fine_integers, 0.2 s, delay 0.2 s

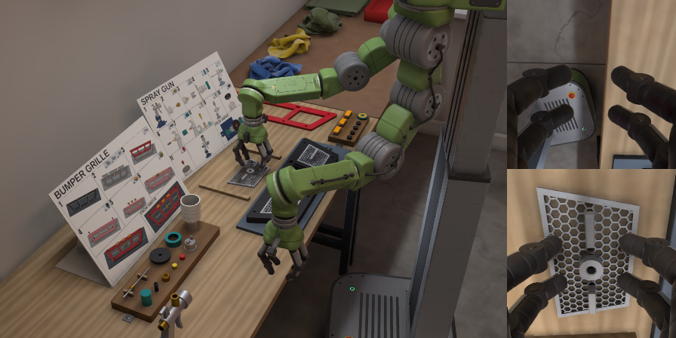R 515 -66 41, 0 0 -100, -95 30 0, 44, tips 18 -30 147, 18 30 147, -18 30 147, -18 -30 147. L 346 481 117, 0 0 -100, 96 -27 0, 29, tips 18 23 146, 18 -23 146, -18 -23 146, -18 23 146. Base. Camera 225 1590 1209, 14 -80 -58, -99 -17 0
51506,-6565,4148,18622,-25295,2,4417,1849,-3012,14656,1842,3005,14693,-1842,2981,14681,-1842,-2972,14665,34578,48123,11694,24993,19024,-5,2943,1843,2251,14633,1842,-2293,14643,-1842,-2296,14627,-1842,2279,14642,0,0,0

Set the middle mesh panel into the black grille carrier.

51561,-6525,2092,18614,-25308,-2,4426,1850,-3019,14654,1842,3014,14687,-1842,2991,14675,-1842,-3043,14654,34619,48122,11677,24999,19025,-7,2957,1843,2258,14631,1842,-2376,14642,-1842,-2371,14670,-1842,2354,14686,8,6,1
